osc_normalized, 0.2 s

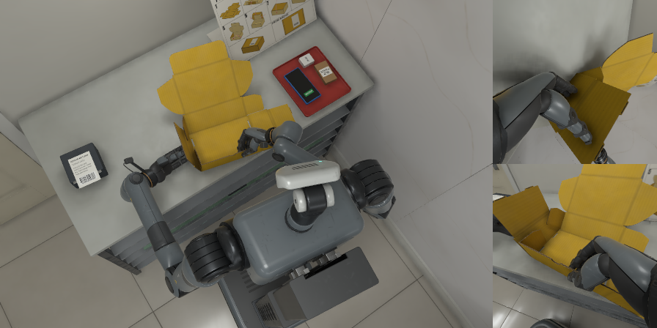R 414 -46 60, -20 55 -81, 98 10 -17, 0, tips 17 38 122, 24 53 124, 6 52 124, -13 51 121. L 495 146 85, 3 -96 26, -44 23 87, 88, tips 17 7 123, 28 -96 126, 6 -99 124, -17 -99 121. Base. Camera -85 245 1572, 28 -18 -94, -44 -90 4

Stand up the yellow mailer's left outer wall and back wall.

[0.000, 0.000, 0.000, 0.000, 0.000, 0.000, 1.00, 0.000, 0.000, 0.000, 0.000, 0.000, 0.000, 0.000, 0.000, 0.000, 0.000, 0.000, 0.000, 0.021, -0.017, -0.034, 0.051, -0.251, -0.044, -0.75, 0.000, 0.000, 0.000, 0.000, 0.000, 0.000, 0.000, 0.010, 0.001, 0.001, 0.013, 0.000, 0.000, 0.000, 0.000]
